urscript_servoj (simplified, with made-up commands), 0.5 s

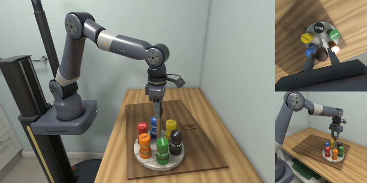R joints 21 40 62 0 77 169, 561 -197 216, 1 -1 -100, -18 -98 0, 43. Torso joints 571. Base. Camera 548 -725 556, -11 90 -43, 99 9 -6
servoj([0.3750, 0.7062, 1.0858, -0.0004, 1.3355, 2.9451])
rq_move(154)
set_torso([0.571])
set_base([0.000, 0.000, 0.0000])

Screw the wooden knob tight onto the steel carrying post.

servoj([0.3753, 0.7069, 1.0756, -0.0004, 1.3453, 2.9461])
rq_move(124)
set_base([0.000, 0.000, 0.0001])
